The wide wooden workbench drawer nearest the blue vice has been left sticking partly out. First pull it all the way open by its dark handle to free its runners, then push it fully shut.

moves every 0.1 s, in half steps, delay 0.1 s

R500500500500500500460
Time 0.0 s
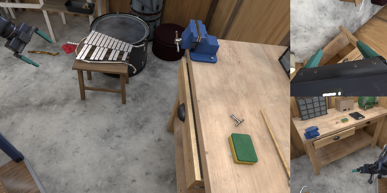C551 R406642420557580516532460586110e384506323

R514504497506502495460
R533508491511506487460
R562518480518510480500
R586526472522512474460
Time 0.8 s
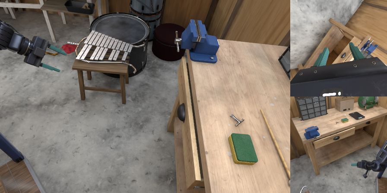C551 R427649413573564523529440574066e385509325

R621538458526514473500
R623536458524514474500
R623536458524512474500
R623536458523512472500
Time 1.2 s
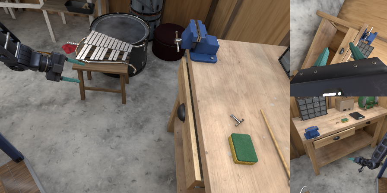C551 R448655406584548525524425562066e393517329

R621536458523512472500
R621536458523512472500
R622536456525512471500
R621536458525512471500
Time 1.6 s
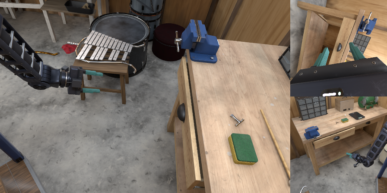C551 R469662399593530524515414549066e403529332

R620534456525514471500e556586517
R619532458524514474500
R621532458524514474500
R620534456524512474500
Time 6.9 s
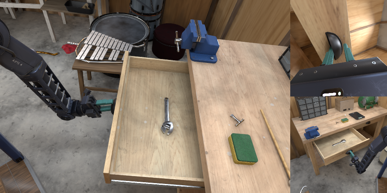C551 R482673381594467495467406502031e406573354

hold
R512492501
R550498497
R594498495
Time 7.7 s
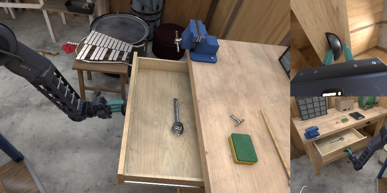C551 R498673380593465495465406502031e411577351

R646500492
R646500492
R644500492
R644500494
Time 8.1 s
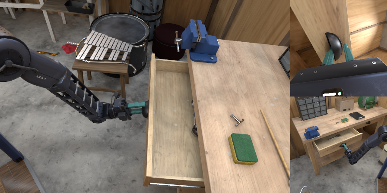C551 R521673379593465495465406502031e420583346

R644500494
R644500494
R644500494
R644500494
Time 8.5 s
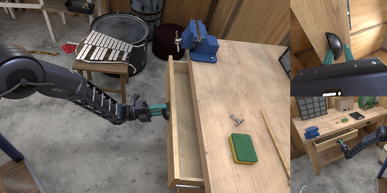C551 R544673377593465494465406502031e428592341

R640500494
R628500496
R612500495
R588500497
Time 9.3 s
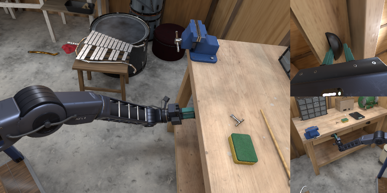C551 R578673376594465494465406502031e439616328

hold
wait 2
R510500499500498502510
R498498500
R496498498
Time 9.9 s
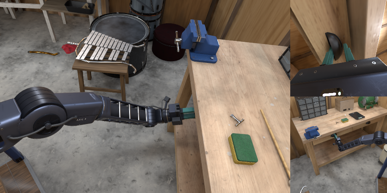C551 R578673376594465494465406502031e439616328

hold
hold
R496506500
R476510502
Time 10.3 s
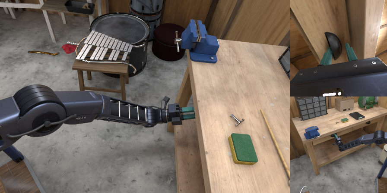C551 R577673375594465495465406502041e439614329

R448520503500500500525e488472517
R414528504e479454530
R390530507e469444537
R384522507
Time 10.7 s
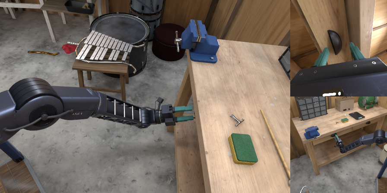C551 R568677376594466495466406501066e437610331

R396516506
R432508503
R466504501500502500500
hold
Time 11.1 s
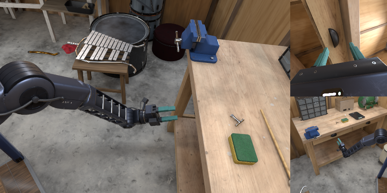C551 R552679377594466495466406501066e432602337

hold
hold
hold
hold
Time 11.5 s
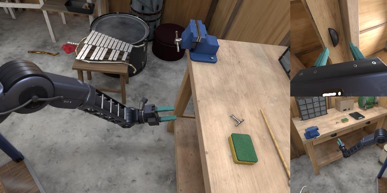C551 R551679377594466495466406502066e431601338

hold
hold
hold
hold
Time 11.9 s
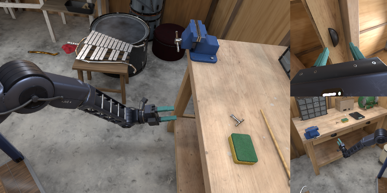C551 R551679377594466495466406502066e431601338

hold
hold
hold
hold
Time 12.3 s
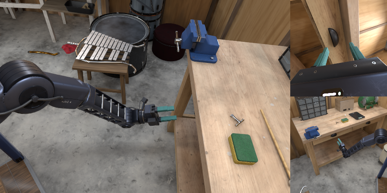C551 R551679377594466495466406502066e431601338

done
